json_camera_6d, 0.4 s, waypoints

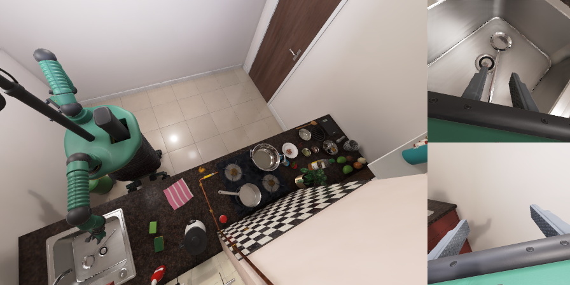R -1286 -213 1154, -61 78 -14, -79 -61 3, 110. L -876 727 1123, -44 77 46, -83 -55 13, 40. Base. Camera 2321, 12 -38 -92
{"right": {"position": [-1.286, -0.213, 1.154], "rotation": [0.065, -0.133, -0.989, -0.788, -0.614, 0.031], "gripper": 0.110}, "left": {"position": [-0.876, 0.727, 1.123], "rotation": [-0.354, 0.327, -0.876, -0.825, -0.550, 0.128], "gripper": 0.040}, "base": [0.000, 0.000, 0.000]}

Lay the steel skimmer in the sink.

{"right": {"position": [-1.286, -0.213, 1.155], "rotation": [0.063, -0.132, -0.989, -0.789, -0.614, 0.031], "gripper": 0.110}, "left": {"position": [-0.865, 0.707, 1.102], "rotation": [-0.353, 0.327, -0.876, -0.823, -0.554, 0.125], "gripper": 0.040}, "base": [0.000, 0.000, 0.000]}
